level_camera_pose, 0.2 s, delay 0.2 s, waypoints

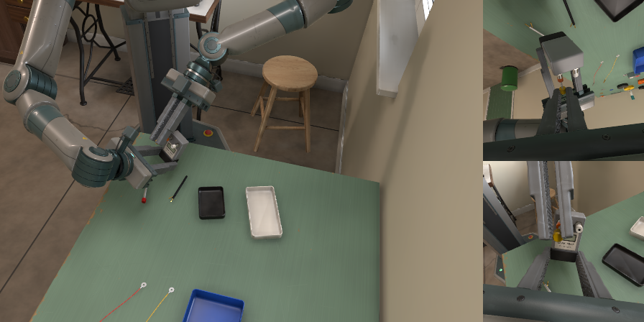R -153 817 741, 45 60 67, 69 24 -68, 48. L -161 728 725, -49 61 -62, 78 -1 -62, 10. Camera 918, 5 74 67, 100 -6 0
R462704435545560567569524432048 L460682431451561438578499438010

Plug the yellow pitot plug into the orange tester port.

R462704435545560567569524432038 L461682432451562438578500438000
